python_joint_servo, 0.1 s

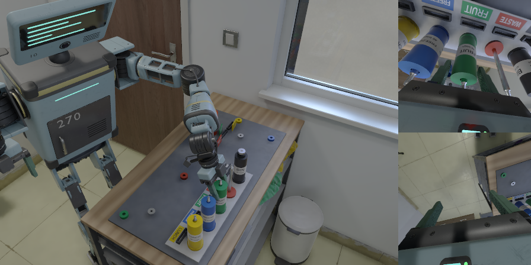R joints 125 68 -80 117 -72 108 -137, 375 -333 358, 9 1 -100, -17 99 0, 110. L joints 105 27 -103 71 74 -68 65, 653 209 129, 37 10 -92, -26 96 0, 62. Torso joints 489. Base. Camera 1141 -373 1025, -55 54 -64, 70 72 0
right.servo_j([2.185, 1.179, -1.396, 2.047, -1.264, 1.886, -2.384])
right.gripper.move(0.110)
left.servo_j([1.837, 0.464, -1.794, 1.237, 1.296, -1.190, 1.135])
left.gripper.move(0.062)
torso.move(0.489)
base.move(0.000, 0.000, 0.000)

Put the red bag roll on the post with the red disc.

left.servo_j([1.845, 0.466, -1.789, 1.239, 1.300, -1.199, 1.130])
